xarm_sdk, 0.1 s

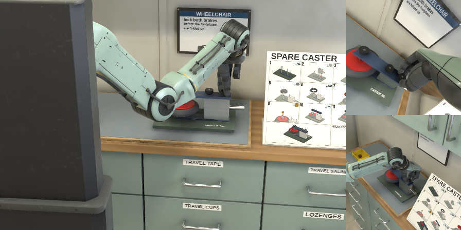R 657 -364 1038, 0 1 -100, 100 0 0, 15, tips 12 38 148, 32 70 150, 10 74 150, -14 52 67. Base. Camera -1099 -354 1788, 90 8 -43, 9 -100 0
arm.set_servo_cartesian([657.3, -363.9, 1038.2, 180.0, -0.5, 90.0])
arm.set_gripper_position(113)
arm.move_thumb(11.8, 37.8, 147.8)
arm.move_index(32.3, 70.1, 150.0)
arm.move_middle(9.5, 74.2, 149.9)
arm.move_ring(-13.5, 51.7, 67.2)
base.move(0.0, 0.0, 0.0)

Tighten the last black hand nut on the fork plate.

arm.set_servo_cartesian([658.0, -365.6, 1038.7, 180.1, 0.0, 71.5])
arm.set_gripper_position(0)
arm.move_thumb(27.4, 74.6, 132.9)
arm.move_index(27.7, 52.7, 143.1)
arm.move_middle(7.3, 56.3, 141.5)
arm.move_ring(-13.5, 51.6, 67.1)
base.move(0.1, 0.0, 0.0)
